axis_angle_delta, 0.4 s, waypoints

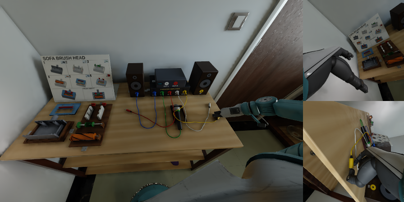R 336 -558 6, 45 -17 -88, 35 94 0, 7, tips 18 31 105, 18 62 107, 6 44 67. L 418 379 418, 0 0 -100, -100 0 0, 96, tips 15 12 123, 21 -106 124, 4 -106 125. Base. Head -23 47. Camera 161 -31 532, 63 -27 -73, -39 -92 0

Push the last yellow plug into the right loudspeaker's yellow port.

right position: 0.0 0.0 2.7; gripper: 1.2; thumb: 0.0 -0.3 0.1; index: -0.1 0.3 0.1; middle: 0.0 0.0 0.8
left position: 0.0 0.0 0.0
base: 0.0 0.0 0.0
head: 0.2 0.0
